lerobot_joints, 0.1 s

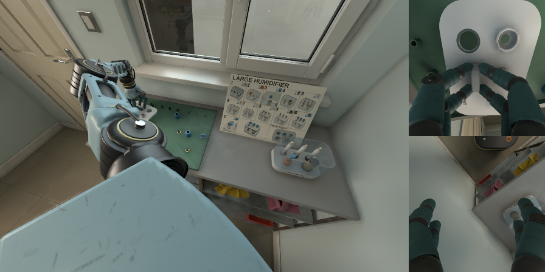R joints -40 134 58 106 -57 89 140, 432 -197 335, 0 0 -100, 0 100 0, 112, tips 19 -66 131, 19 66 131, -19 66 131, -19 -66 131. L joints 60 99 -100 41 -56 69 141, 160 783 83, -1 0 -100, -91 -42 1, 5, tips 19 9 130, 19 -12 131, -19 -12 131, -19 9 131. Torso joints 751. Base. Head 54 52. Camera 97 64 604, 36 50 -79, 81 -59 0
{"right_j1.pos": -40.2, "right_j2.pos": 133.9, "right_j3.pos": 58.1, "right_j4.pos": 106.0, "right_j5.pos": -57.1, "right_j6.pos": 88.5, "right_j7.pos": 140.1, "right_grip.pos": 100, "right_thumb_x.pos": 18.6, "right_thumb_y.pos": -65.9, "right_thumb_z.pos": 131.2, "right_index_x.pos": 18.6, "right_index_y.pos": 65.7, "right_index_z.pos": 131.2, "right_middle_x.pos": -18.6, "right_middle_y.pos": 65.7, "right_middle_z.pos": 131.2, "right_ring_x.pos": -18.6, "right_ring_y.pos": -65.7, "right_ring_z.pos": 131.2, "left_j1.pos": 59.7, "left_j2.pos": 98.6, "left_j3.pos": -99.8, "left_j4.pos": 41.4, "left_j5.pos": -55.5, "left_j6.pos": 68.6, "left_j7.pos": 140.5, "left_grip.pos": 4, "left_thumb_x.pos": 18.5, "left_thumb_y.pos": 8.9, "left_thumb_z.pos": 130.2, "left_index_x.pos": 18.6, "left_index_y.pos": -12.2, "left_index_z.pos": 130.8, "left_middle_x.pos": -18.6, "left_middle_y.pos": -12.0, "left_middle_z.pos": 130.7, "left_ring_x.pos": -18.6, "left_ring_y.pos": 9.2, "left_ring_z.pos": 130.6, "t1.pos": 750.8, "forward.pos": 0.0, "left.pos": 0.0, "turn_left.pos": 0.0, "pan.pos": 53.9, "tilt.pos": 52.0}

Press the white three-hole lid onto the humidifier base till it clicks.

{"right_j1.pos": -40.3, "right_j2.pos": 133.9, "right_j3.pos": 58.1, "right_j4.pos": 106.0, "right_j5.pos": -57.1, "right_j6.pos": 88.4, "right_j7.pos": 140.1, "right_grip.pos": 100, "right_thumb_x.pos": 18.6, "right_thumb_y.pos": -65.8, "right_thumb_z.pos": 131.2, "right_index_x.pos": 18.6, "right_index_y.pos": 65.7, "right_index_z.pos": 131.2, "right_middle_x.pos": -18.6, "right_middle_y.pos": 65.7, "right_middle_z.pos": 131.2, "right_ring_x.pos": -18.6, "right_ring_y.pos": -65.7, "right_ring_z.pos": 131.2, "left_j1.pos": 64.5, "left_j2.pos": 106.4, "left_j3.pos": -86.8, "left_j4.pos": 50.7, "left_j5.pos": -70.4, "left_j6.pos": 78.5, "left_j7.pos": 146.8, "left_grip.pos": 0, "left_thumb_x.pos": 18.5, "left_thumb_y.pos": -18.5, "left_thumb_z.pos": 113.7, "left_index_x.pos": 18.6, "left_index_y.pos": 27.6, "left_index_z.pos": 101.3, "left_middle_x.pos": -18.6, "left_middle_y.pos": 27.3, "left_middle_z.pos": 101.1, "left_ring_x.pos": -18.6, "left_ring_y.pos": -27.7, "left_ring_z.pos": 102.3, "t1.pos": 751.1, "forward.pos": -0.1, "left.pos": 0.1, "turn_left.pos": 0.0, "pan.pos": 53.9, "tilt.pos": 52.0}
